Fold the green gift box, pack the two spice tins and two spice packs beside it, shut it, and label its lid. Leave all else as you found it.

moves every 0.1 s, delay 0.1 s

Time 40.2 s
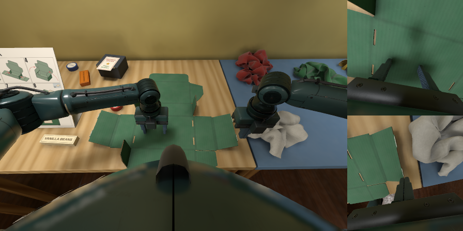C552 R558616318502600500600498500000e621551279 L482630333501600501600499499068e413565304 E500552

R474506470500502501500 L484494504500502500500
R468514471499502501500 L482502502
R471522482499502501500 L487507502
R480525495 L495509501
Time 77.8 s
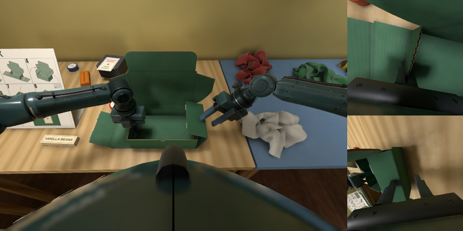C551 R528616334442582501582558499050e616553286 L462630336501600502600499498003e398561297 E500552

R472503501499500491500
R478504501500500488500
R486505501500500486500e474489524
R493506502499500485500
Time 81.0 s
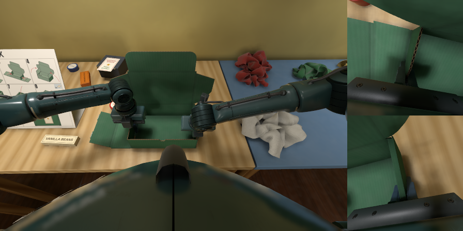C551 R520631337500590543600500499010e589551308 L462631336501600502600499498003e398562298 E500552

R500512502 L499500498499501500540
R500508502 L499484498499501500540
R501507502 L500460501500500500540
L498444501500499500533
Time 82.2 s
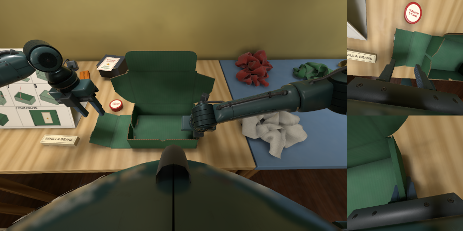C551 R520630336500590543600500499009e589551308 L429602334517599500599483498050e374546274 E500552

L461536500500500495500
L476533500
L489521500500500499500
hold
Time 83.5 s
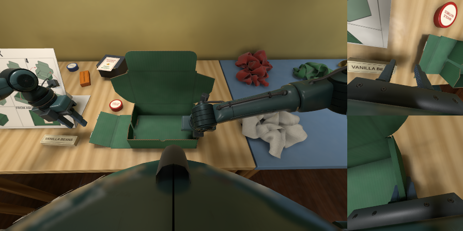C551 R520630336500590543600500499009e589551308 L411618334525597500597475498050e371548265 E500552

L502519503500500499500
L505523502500500497500
L509521502500500496500
L518509501500500492500
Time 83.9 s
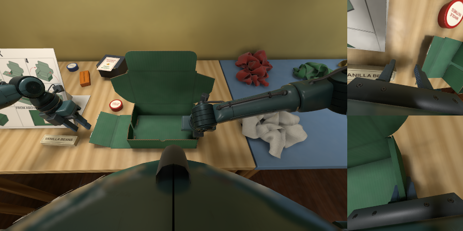C551 R520630336500590543600500499009e589551308 L413625334528596500596472498050e371551267 E500552

L525495501500499488500
L528489501500499486500
R500507502 L529491501499500486500
L524496501
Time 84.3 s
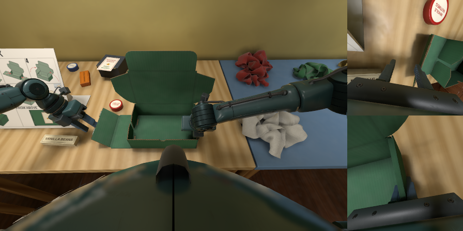C551 R520630336500590543600500499009e589551308 L423623335545589501589455499050e372553267 E500552

L519503501500500499500e503501506
L514508501500501505500e504500508
L511509501500501507500e504501508
L512501501500500502500
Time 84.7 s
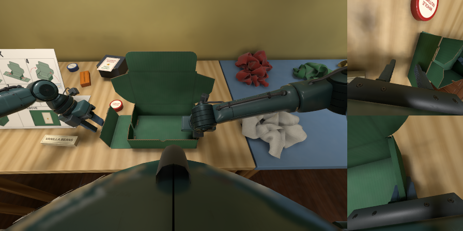C551 R520631336500590543600500499009e589551308 L431624335545590500589455498049e374554270 E500552

L515491501500500495500
L520484502500500490500
L524483504500500488500
L528484505500500491500
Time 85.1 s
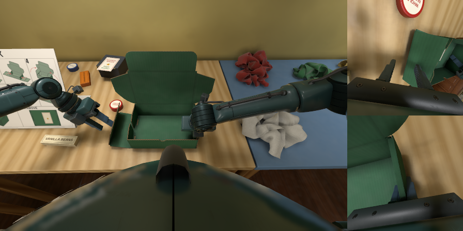C551 R520631336500590543600500499009e589551308 L438620335552585500585448498049e374554271 E500552

L530486505500500495500
L532490505
L532495506
L533499504500499503500
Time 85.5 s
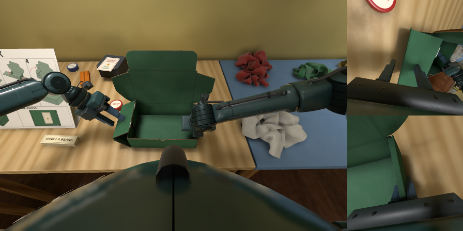C551 R520631336501590543600500498009e589551308 L451614336558581500581442498050e376556274 E500552

L531502502500500506500e514500522
L527503501500500509500
L521503501500500512500
L513505501500500514500
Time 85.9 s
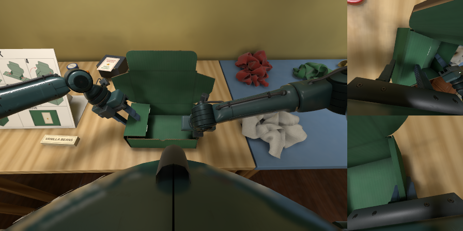C551 R520631336501590543600500498009e589551308 L464614336549587500587451498050e382556283 E500552

L506506501500500515500
L502508501500500516500
L500508501500500516500
L500509501500500516500
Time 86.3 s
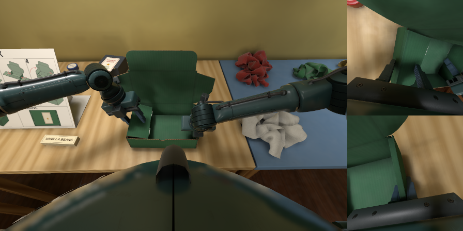C551 R520631336501590543600500498009e589551308 L467616336528596501596472498050e389555292 E500552

L500509501500500515500
L500507501500500515500
L499507501500500514500
L499505502500500508500
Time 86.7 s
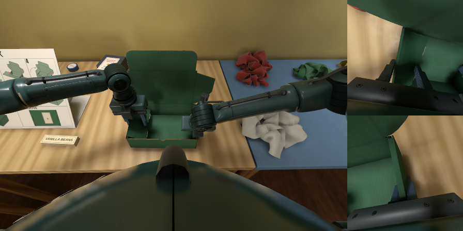C551 R520631336501590543600500498009e589551308 L467619336506600501600494499050e397554299 E500552

hold
L500501501
hold
L500502501501500500490
L496504504507501500490
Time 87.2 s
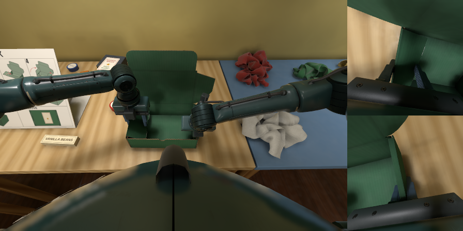C551 R520631336501590543600500498009e589551308 L467620337501600501600499499050e400554301 E500552

L492506506514501500460e488498492
L492508506518501500500
L491510506519500500500
L492511505518500500500
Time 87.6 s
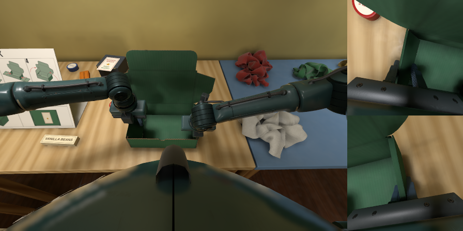C551 R520630336501590543600500498009e589551308 L464622338501598519600499497028e396554298 E500552

L493512505517501500500
L497513505512501500500
L498515504506500500500
L499516503
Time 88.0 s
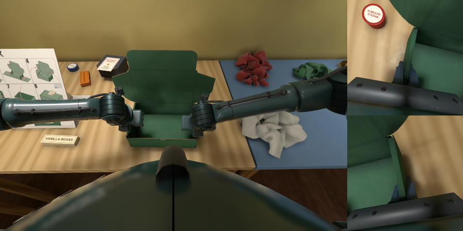C551 R520631337501590543600500498009e589551308 L462624340502590543600499497010e391557293 E500552

L499516502500500500497
L499515501
L499516500
L499518500
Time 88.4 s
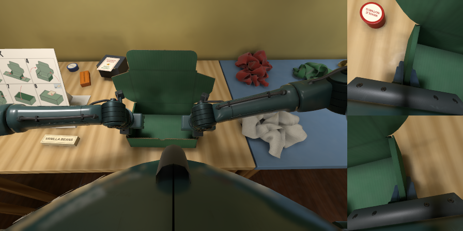C551 R520631337501590543600500498009e589551308 L462627341502589546600499498009e391559293 E500552

L499518500
hold
hold
L499517500
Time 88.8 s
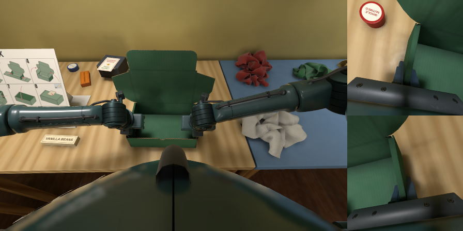C551 R520631337501590543600500498009e589551308 L462628341502589546600499498009e391560293 E500552

L499515500498500500496
L499509500
L499504500e500497501
L499501500
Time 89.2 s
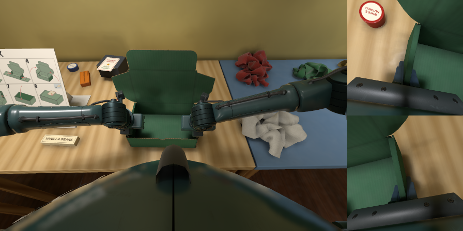C551 R520630337501590543600500498009e589551308 L462628341502589546600499498009e391560293 E500552

L499499500
hold
L500500501
L500504501
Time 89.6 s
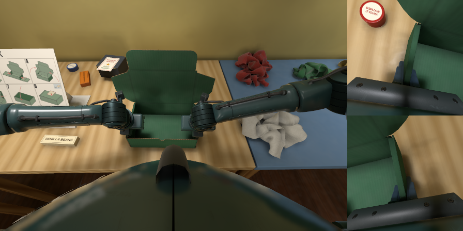C551 R520631336500590543600501498009e589551308 L462628340502589545600499498009e392559293 E500552

L500508501
L499512501
L499515501
L499517501
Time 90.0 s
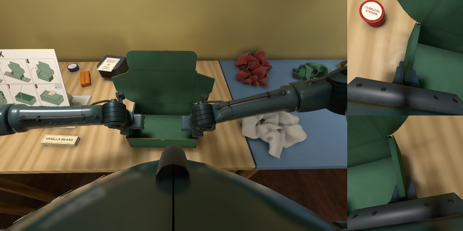C551 R520631337500590543600500498009e589551308 L462628341502589545600499498009e392559293 E500552

L499518501
L499519501
hold
hold
L499517501
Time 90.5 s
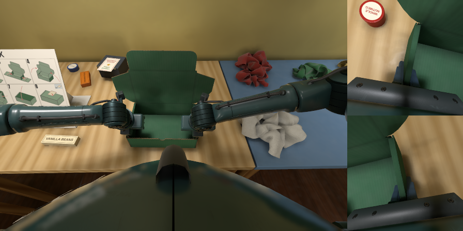C551 R520631337500590543600501498009e589551308 L462628341502589545600499498009e392559293 E500552

L499511501
L499505501
L500501501
L500499501
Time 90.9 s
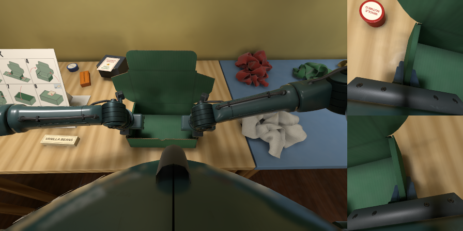C551 R520631337500590543600501498009e589551308 L462628340502589545600499498009e391559292 E500552

hold
hold
L500503501
L500507501
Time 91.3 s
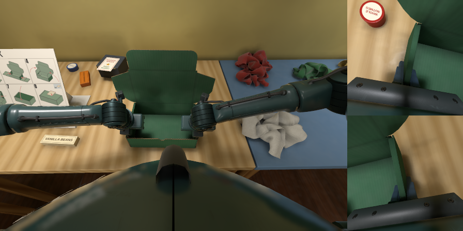C551 R520631336500590543600501498009e589551308 L462628340502589545600499498009e392559292 E500552

L499510501
L499514501
L499516501
L499518501
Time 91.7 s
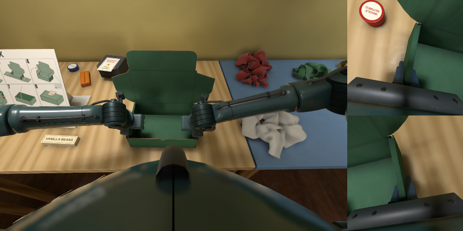C551 R520631337500590543600501498009e589551308 L462628341502589545600499498009e392560293 E500552

hold
hold
L500511501500501500510
L501505501e502499502
L502501501500500500500
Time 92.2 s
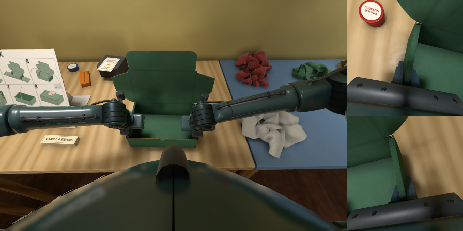C551 R520631337500590543600500498009e589551308 L462628340502590544600499497016e392560293 E500552

L504498502
L503501501
L500505501
L500508501500500500497
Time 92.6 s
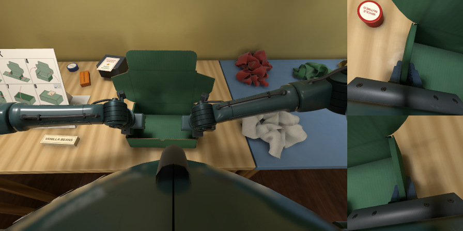C551 R520631336500590543600501498009e589551308 L463628340502589545600499497019e392559293 E500552

L500509501500500500508
L500509501
L500509501500501500490
hold
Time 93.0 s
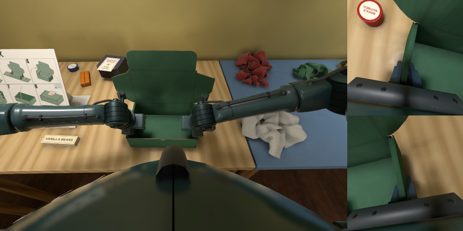C551 R520631337500590543600501498009e589551308 L463628340502590544600499498018e393559294 E500552

L500508501500501500510
L502508501501501500505
hold
hold
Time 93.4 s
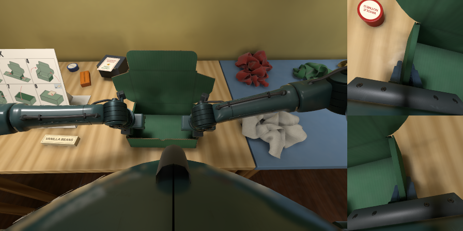C551 R520631337501590543600500498009e589551308 L462629340502590544600499498018e392559293 E500552

hold
L500507501501500501490
L499507501
L500508501
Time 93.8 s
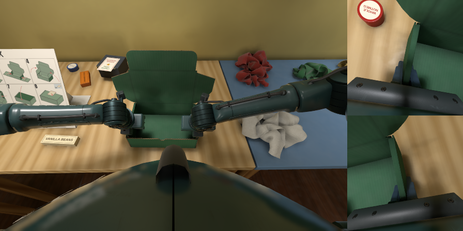C551 R520631337500590543600500498009e589551308 L462629340502590544600499498011e392559293 E500552

L499508501
L499511501
L499513501501501500497
L499515501
L499518501
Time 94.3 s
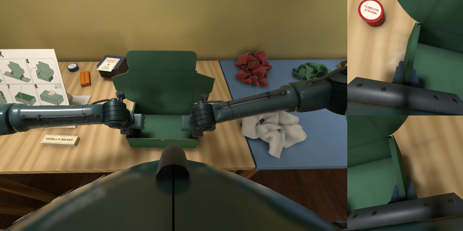C551 R520631337500590543600501498009e589551308 L462629341502590544600499498009e392559293 E500552

L499518500
L499518500
hold
hold
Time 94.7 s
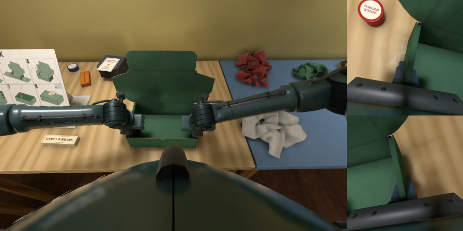C551 R520631337500590543600501498009e589551308 L462629341502590544600499498009e392560293 E500552

R501506501501499500513 L499518500501501500513
R501504501 L499515500
R501497501e500495501 L499508500
R501487501 L498496501
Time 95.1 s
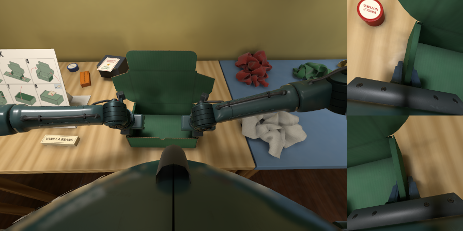C551 R520631337500590543600501498021e589551308 L462629340502590543600499497019e392560293 E500552

R500470501 L499477502e496487501
R500457500 L500458502
R501451499500500500500 L500449500501499500500
R504451498498500500500e510471497 L495450501500497500500
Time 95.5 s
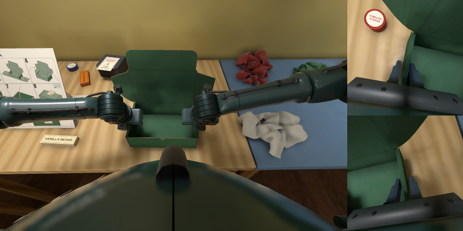C552 R520618336500590544600501499022e591543307 L462619340502590544600499497022e390554293 E500552

R517457492493500500500 L478460503497491500500
R532463485488500500500 L460471504494483500500
R542469480485499500500 L449480507491476499500
R545473479484499500500 L446486511490472497500e485487484
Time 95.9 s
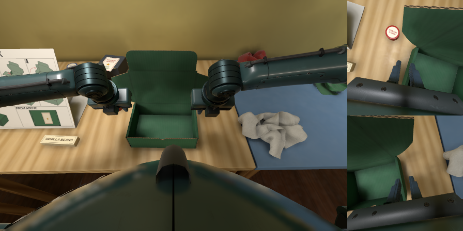C552 R528599333500594535600500498022e601532302 L452601341496592540599499511022e385546289 E500552

R547477479483500500500 L450490517489469496500
R547480478482500500500 L457491521489468495500
R541487481485499500500e524495470 L469493525490467494500
R531492486488499500500 L479497527491467493500
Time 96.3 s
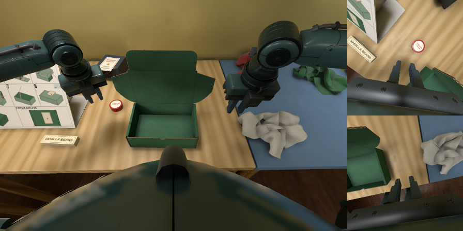C552 R548588324500599511600500499022e617528287 L431596348489597520584498554022e381542285 E500552

R518496493493500500500 L489501529492467492500
L498506529494467491500
L506513528496467490500
L513520525497467489500e520509517
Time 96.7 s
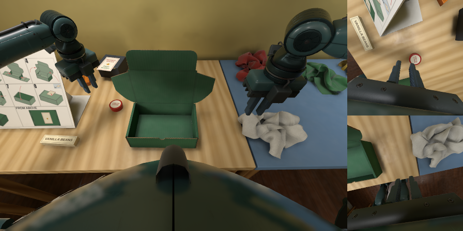C552 R556585320499600500600501500022e621527280 L425595360496600503547499588022e388543294 E500552

L518531518498468489500
L520538512500469489500
L518538504501474491500
L513533499501481493500
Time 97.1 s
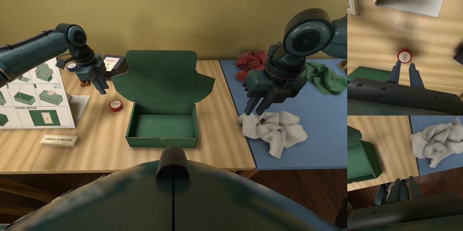C552 R556586320500600500600500500022e621527281 L433608368514599501500499600022e395550298 E500552

L507519498501490496500
hold
hold
hold
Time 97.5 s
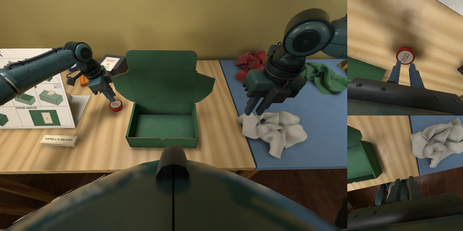C552 R556586320500600500600500500022e621527281 L436617368520598504481499598022e395555297 E500552

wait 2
R501500499 L500500499
hold
L500500499
hold
